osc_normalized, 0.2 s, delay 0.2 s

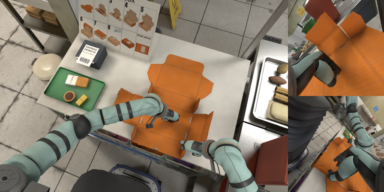R 344 -202 126, -1 -5 -100, 13 99 -5, 26, tips 15 20 100, 14 67 108, 4 51 95. L 468 -96 14, 1 -1 -100, -27 96 -1, 0, tips 18 -37 67, 14 -41 105, 5 -37 62. Base. Camera 182 -89 978, 35 15 -93, 36 -93 -2

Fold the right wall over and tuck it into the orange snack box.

[0.000, 0.000, 0.000, 0.000, 0.000, 0.000, -1.00, -0.001, -0.016, -0.008, 0.000, 0.000, 0.000, -0.002, 0.032, -0.001, 0.000, 0.000, 0.000, 0.000, 0.000, 0.000, 0.99, 0.000, 0.000, 0.000, 0.000, 0.000, 0.000, 0.000, 0.000, 0.000, 0.000, 0.000, 0.000]
